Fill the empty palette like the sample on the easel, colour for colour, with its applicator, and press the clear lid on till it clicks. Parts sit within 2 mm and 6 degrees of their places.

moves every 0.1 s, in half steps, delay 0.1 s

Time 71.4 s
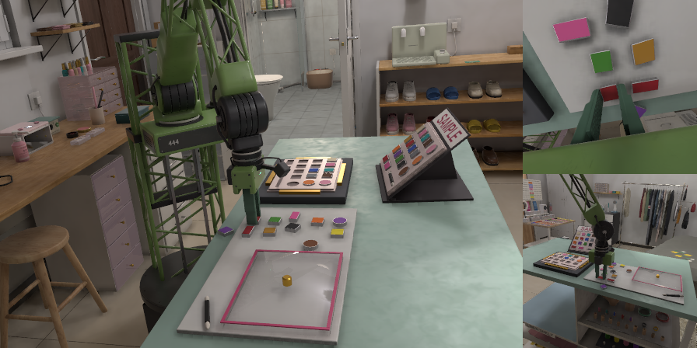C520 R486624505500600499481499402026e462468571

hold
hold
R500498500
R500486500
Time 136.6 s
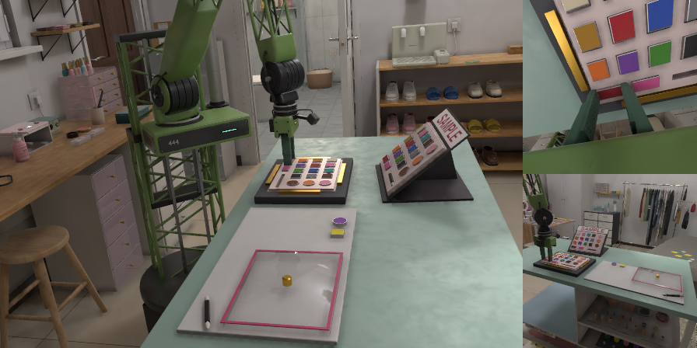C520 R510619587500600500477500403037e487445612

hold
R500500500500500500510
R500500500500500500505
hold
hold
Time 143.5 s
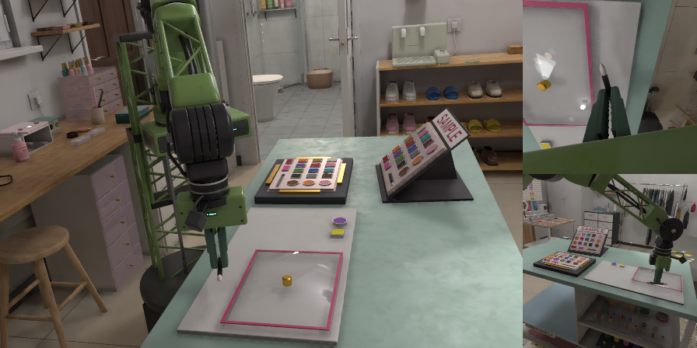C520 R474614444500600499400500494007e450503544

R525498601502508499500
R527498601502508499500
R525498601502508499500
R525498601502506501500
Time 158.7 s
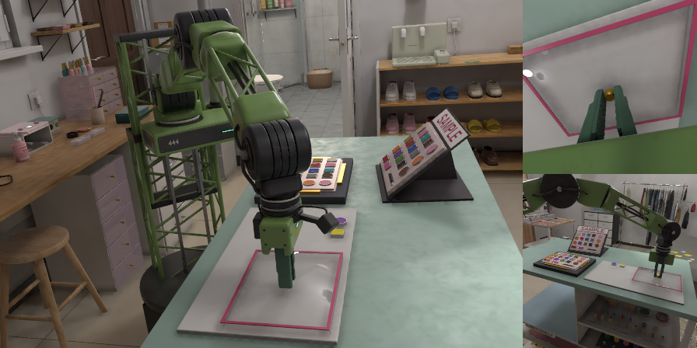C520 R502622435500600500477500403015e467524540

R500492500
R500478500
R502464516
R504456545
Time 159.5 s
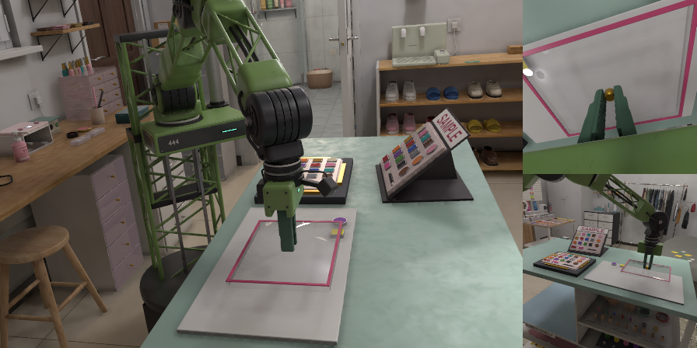C520 R505613453500600499477499403015e468503550

R514494606
R516496608
R514496608
R514494608502498499500
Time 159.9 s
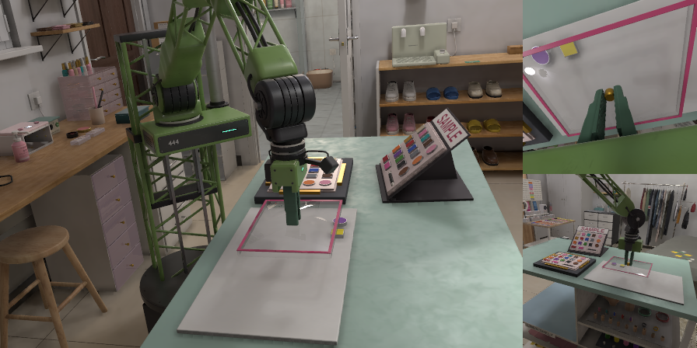C520 R508612476500600499477499403015e471484562

R516496608
R514496606
R514496606
R514496606
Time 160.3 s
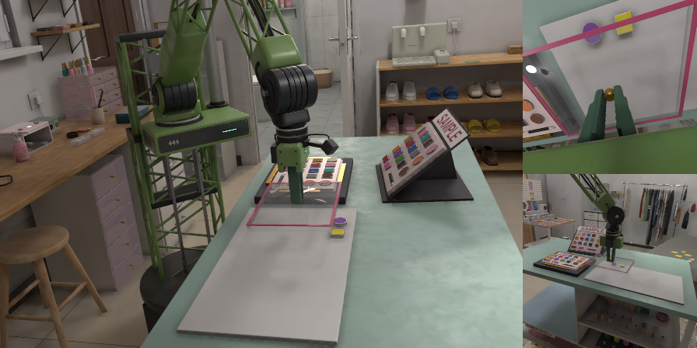C520 R511611500500600499478499402015e474470575

R516496608
R516496606
R516498606
R514498606
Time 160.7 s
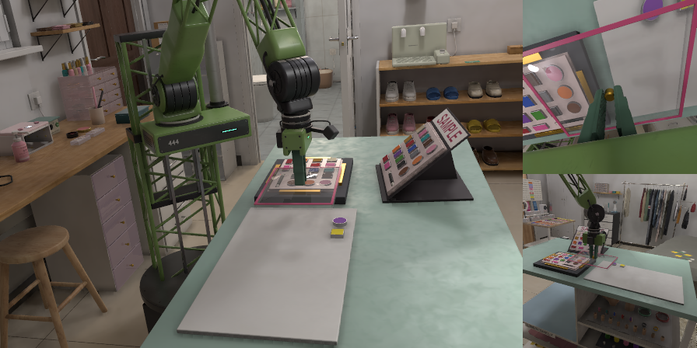C520 R514611524500600499478499402015e477460587

R514498608
R514496606
R515498602
R513500598
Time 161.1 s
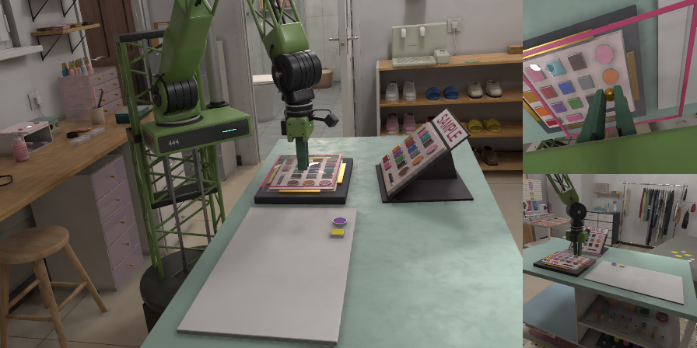C520 R518610547500600499478499402015e481451599

R512504578
R507510552
R503512526
R501506510
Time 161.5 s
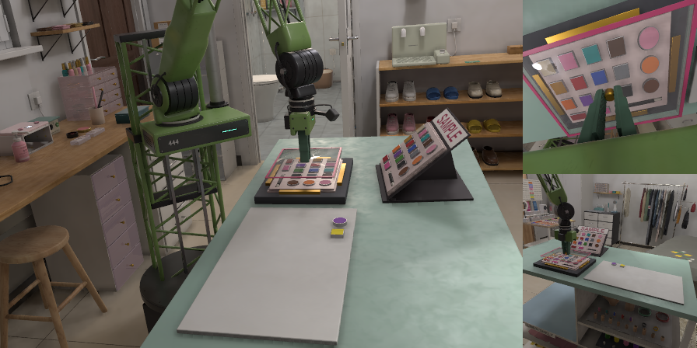C520 R520612562500600500478500402015e485448607

hold
hold
hold
R502508499
R504518499
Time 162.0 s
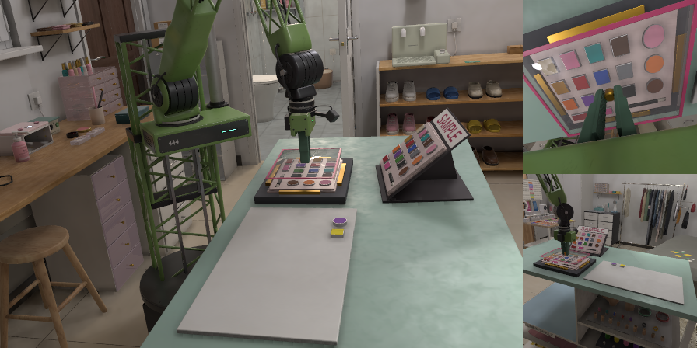C520 R520612563500600500478500402015e485448607

R501518498
R499510498
R500504500
R500504500
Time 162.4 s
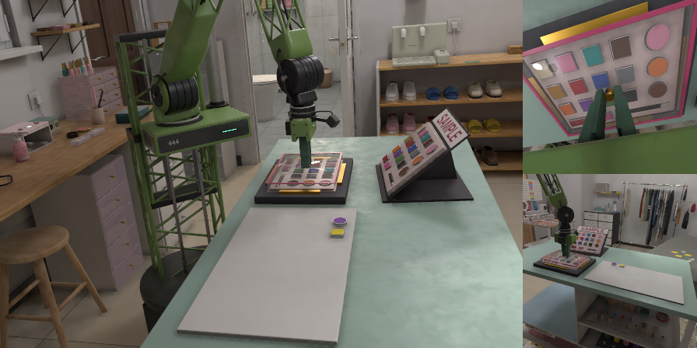C520 R520616563500600500478500402015e487450605

R500504500
R500506500
R500506500
R500506500
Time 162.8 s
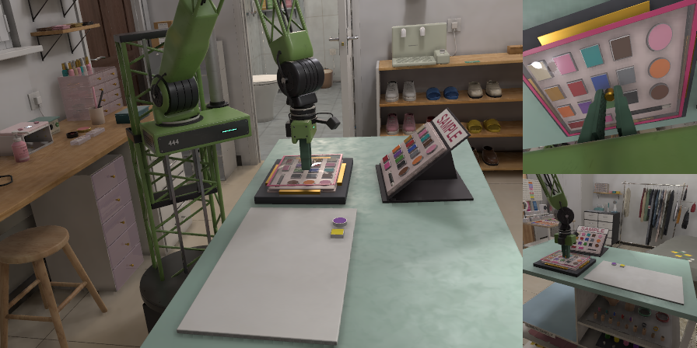C520 R520617563500600500478500402015e487451604

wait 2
R500502500
R500498500
hold
R498498501
R498500501
hold
R500504500
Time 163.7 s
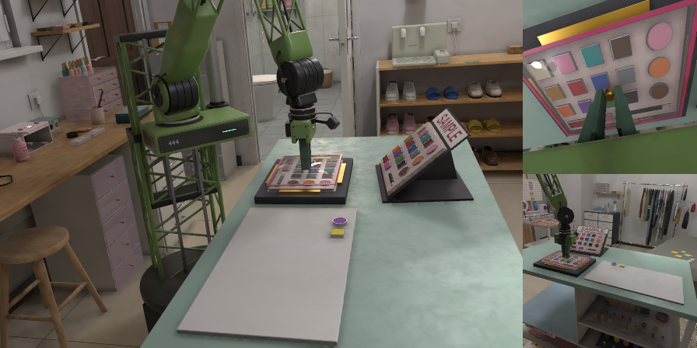C520 R520617563500600500478500402015e487451604

R500506500
hold
hold
R500510500
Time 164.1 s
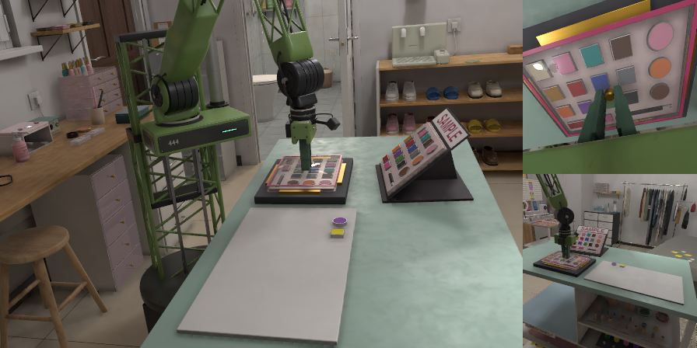C520 R520617563500600500478500402015e488451604

R500516500
R500520500
R500526500
R500528500
R500530500
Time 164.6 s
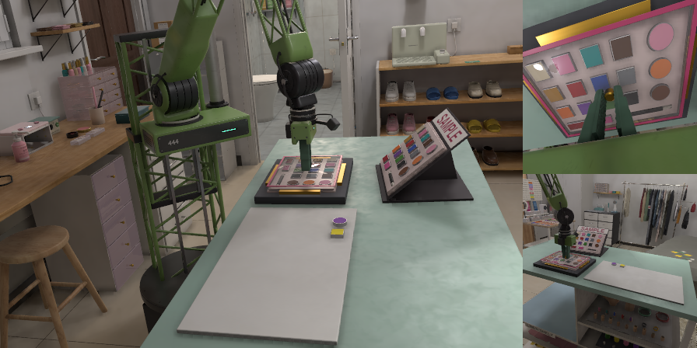C520 R520618563500600500478500402015e488451604

hold
hold
hold
R498514501
R498502501
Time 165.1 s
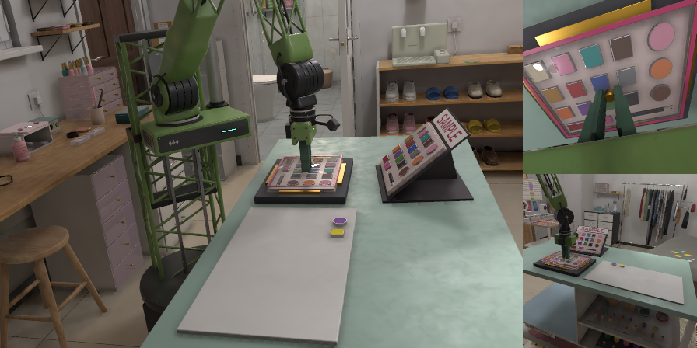C520 R520618563500600500478500402015e488452604

R498496501
R500492500
R500492500
hold
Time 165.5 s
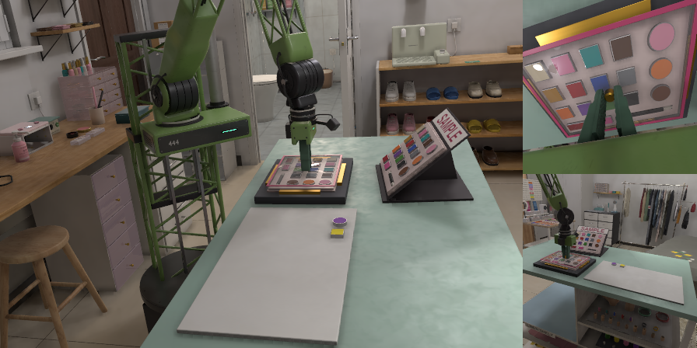C520 R520618563500600500478500402015e488451604

hold
R500500500
R500502500
R500502500
hold
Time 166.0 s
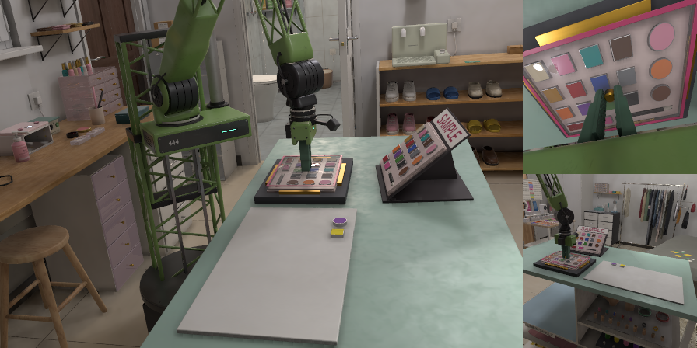C520 R520618563500600500478500402015e488451604

hold
R500500500500500500511
hold
hold
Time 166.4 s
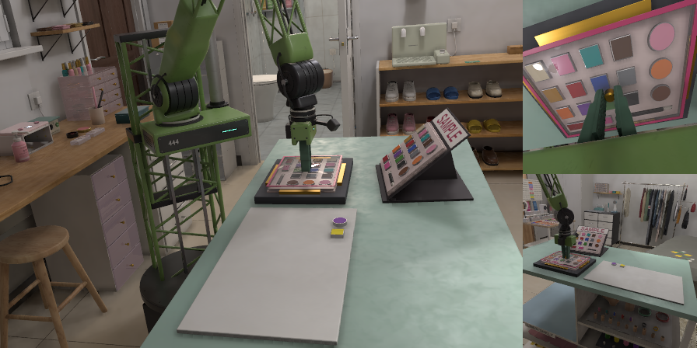C520 R520618563500600500478500402017e488451604

hold
R501494502
R501480502
R492460502
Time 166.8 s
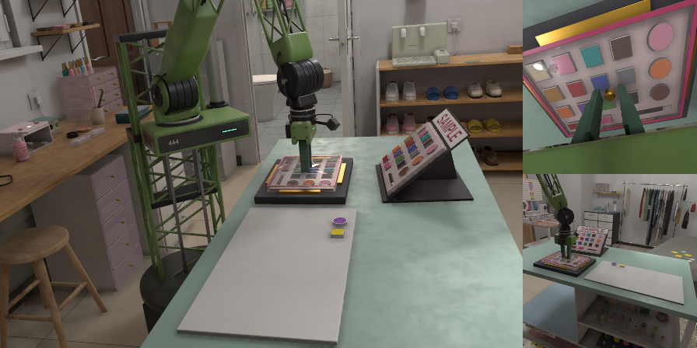C520 R520617563500600500478500402026e488451604

R478440504
R469426507
R463420509
R467430507
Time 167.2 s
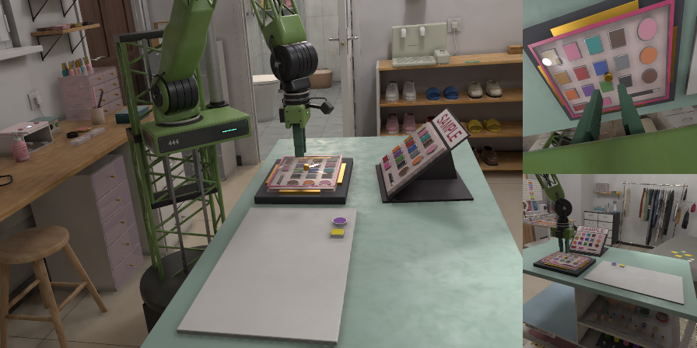C520 R516605564500600500478500402026e480443611

R474448505
R486472502
R494488500
hold
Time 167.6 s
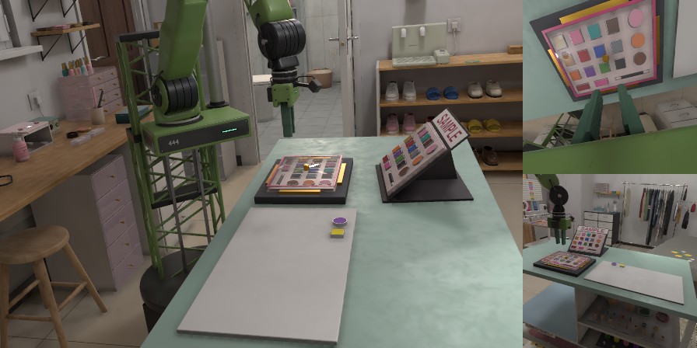C520 R510593565500600500478500402026e472435618

hold
hold
hold
hold
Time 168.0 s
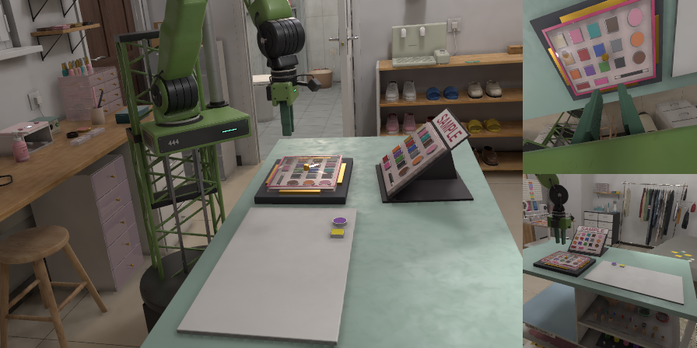C520 R510593565500600500478500402026e472435619

hold
hold
hold
hold
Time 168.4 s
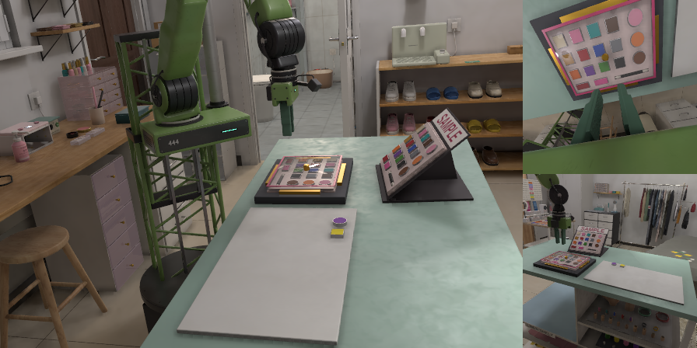C520 R510593565500600500478500402026e472435618

done
